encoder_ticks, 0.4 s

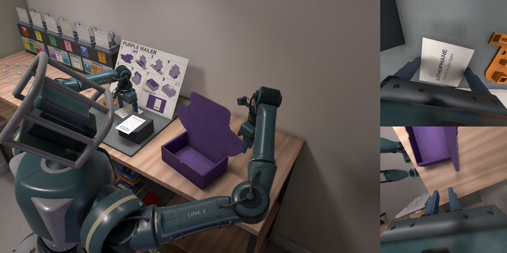R joints 108 42 -81 72 -74 108 -54, 520 -252 1084, 0 18 -98, 100 0 0, 23. L joints 92 61 -92 75 -89 90 -164, 515 431 887, 0 -1 -100, -2 100 -1, 106. Torso joints 313. Base. Camera -134 -613 1726, 57 54 -61, 70 -71 2
3278,2526,1121,2873,1211,3276,1436,23,3098,2738,1000,2906,1040,3071,180,106,313,0,0,2048

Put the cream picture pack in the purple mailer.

3278,2527,1121,2874,1211,3276,1436,23,3123,2737,1011,2906,1044,3106,182,102,313,0,0,2048
